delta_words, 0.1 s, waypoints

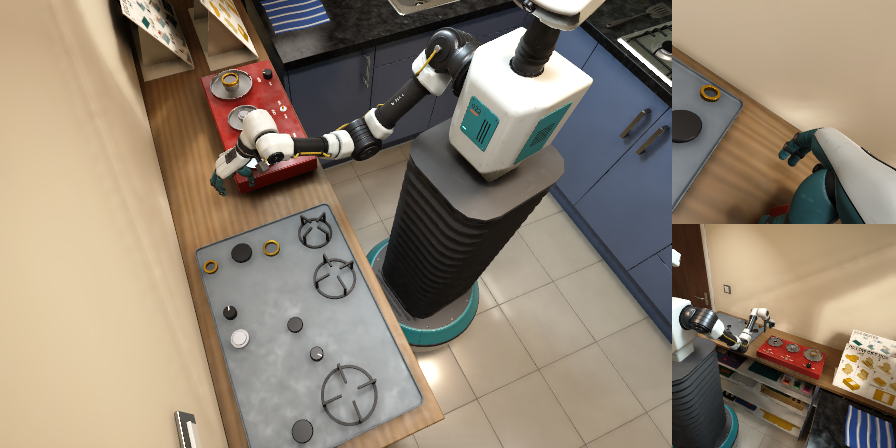R -287 955 654, 0 100 1, -96 1 -28, 67, tips 15 6 124, 24 88 125, 7 88 125, -10 41 65, -21 40 59. Base. Camera 1975, 0 87 49, 100 0 0

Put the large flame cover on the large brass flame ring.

R right 5 down 22 near 77 ccw 11 close 1t500500500i500500500m500500500r500500499l500501499 B500500500
